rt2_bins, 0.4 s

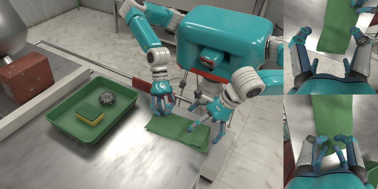R 589 -18 23, 37 38 -85, 76 -65 5, 26, tips 0 -20 123, 20 0 123, 0 20 123, -20 0 123. L 617 144 79, 13 -39 -91, -41 -86 31, 116, tips 0 65 123, 65 0 123, 0 -65 123, -65 0 123. Camera 1172 270 672, -63 -42 -65, -55 83 0

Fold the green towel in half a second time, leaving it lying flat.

0 134 129 146 128 128 131 202 128 128 128 128 128 128 128 128 128 129 128 127 129 106 123 121 146 128 18 128 128 128 128 128 128 128 128 128 128 128 128
